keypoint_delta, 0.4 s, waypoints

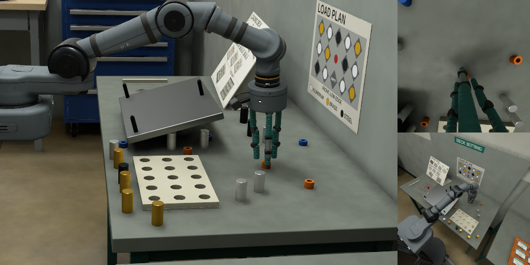R 206 629 1624, 7 100 6, 89 -3 -45, 38. Base. Camera 1483, 2 33 94, 100 -5 0

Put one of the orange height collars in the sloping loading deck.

R501516501500500500500499500
